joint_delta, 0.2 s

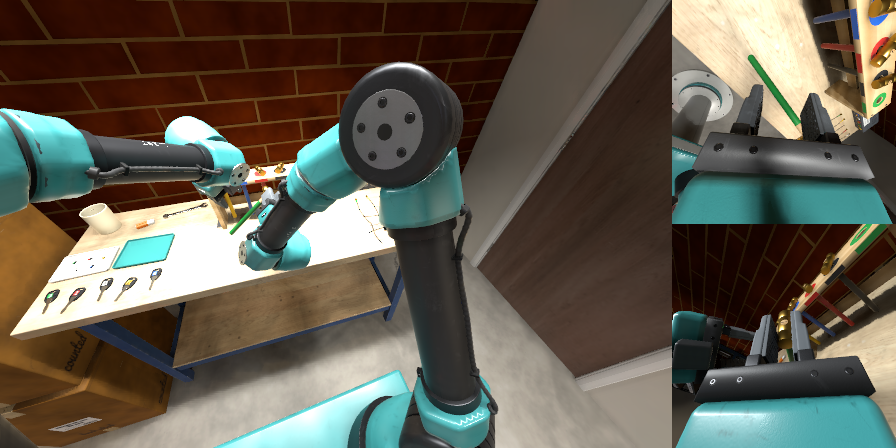R joints -35 34 127 28 -81 17, 587 -21 248, 98 7 18, 18 -68 -71, 19. L joints -28 22 107 -42 45 99, 614 92 265, 41 0 -91, 66 -69 30, 48. Camera 48 -27 626, 69 -23 -69, -32 -95 0

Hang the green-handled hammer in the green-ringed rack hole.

R531456488448578422481 L502491515461479445500
